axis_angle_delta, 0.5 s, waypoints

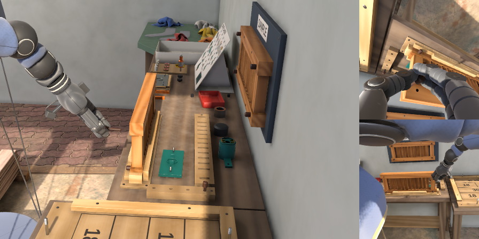R 648 -382 164, 52 28 -81, -48 88 0, 0, tips 0 -12 175, 15 -2 173, -15 14 179. Base. Camera 910 -1468 698, -3 91 -41, 100 5 4

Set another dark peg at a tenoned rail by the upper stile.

position: 1.3 1.7 -0.6; rotation: -0.67 -0.32 0.67 5.8; thumb: 0.0 0.9 -0.3; index: 0.0 0.1 0.1; middle: 0.0 -2.0 -0.8
base: 0.0 0.0 0.0
